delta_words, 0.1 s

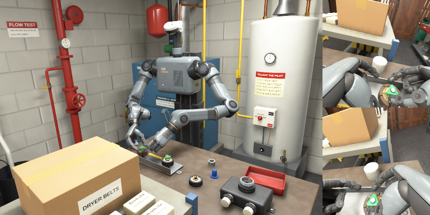R -133 530 1081, 57 67 -48, -75 17 -65, 21, tips 17 20 124, 26 72 125, 6 44 75, -13 40 67. L -87 524 1065, -66 70 27, 30 -9 95, 45, tips 17 -4 124, 27 -88 125, 6 -44 75, -13 -40 67. Camera 1443, -1 28 96, 100 5 0

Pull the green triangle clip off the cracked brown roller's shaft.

R down 5t500500500i500500500m500500500r500500500 L right 0 close 1t500500500i501500500m500500501r500500500
